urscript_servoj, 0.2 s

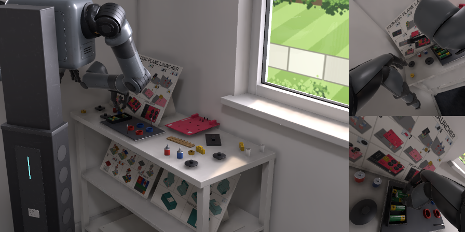R joints 27 15 -65 84 -1 -102 120, 492 -54 70, 0 -1 -100, 57 -82 1, 0, tips 16 34 123, 24 57 124, 6 45 64, -14 42 56. L joints -16 31 -23 136 13 -72 15, 419 180 194, 0 0 -100, -94 34 0, 96, tips 17 13 122, 29 -106 123, 6 -107 125, -18 -107 121. Torso joints 771. Base. Camera -1542 -1036 849, 89 31 -34, 33 -94 0
servoj([0.4713, 0.2577, -1.1429, 1.4689, -0.0241, -1.7742, 2.1009]) # right
rq_move(254) # right
set_thumb([0.016, 0.034, 0.123]) # right
set_index([0.024, 0.057, 0.124]) # right
set_middle([0.006, 0.045, 0.064]) # right
set_ring([-0.014, 0.042, 0.056]) # right
servoj([-0.2715, 0.5415, -0.3999, 2.3803, 0.2337, -1.2499, 0.2634]) # left
rq_move(0) # left
set_thumb([0.017, 0.013, 0.122]) # left
set_index([0.029, -0.106, 0.123]) # left
set_middle([0.006, -0.107, 0.125]) # left
set_ring([-0.018, -0.107, 0.121]) # left
set_torso([0.771])
set_base([0.000, 0.000, 0.0000])

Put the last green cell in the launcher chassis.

servoj([0.4708, 0.2437, -1.1487, 1.4298, -0.0259, -1.7571, 2.1118]) # right
rq_move(255) # right
set_thumb([0.018, 0.044, 0.120]) # right
set_index([0.023, 0.048, 0.121]) # right
set_middle([0.006, 0.044, 0.064]) # right
set_ring([-0.013, 0.042, 0.056]) # right
set_base([0.000, 0.000, -0.0002])
